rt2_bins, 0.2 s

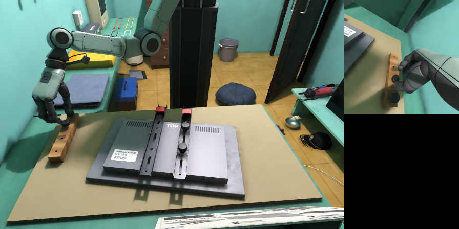R 604 -377 107, 0 1 -100, 99 -13 0, 37, tips 19 28 149, 31 84 150, 8 84 150, -13 48 79. Base. Camera 1128 142 595, -76 -16 -62, -20 98 -1

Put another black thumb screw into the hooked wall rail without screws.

0 126 117 127 128 129 133 173 128 128 128 128 128 128 128 128 128 128 128 128 128 128 128
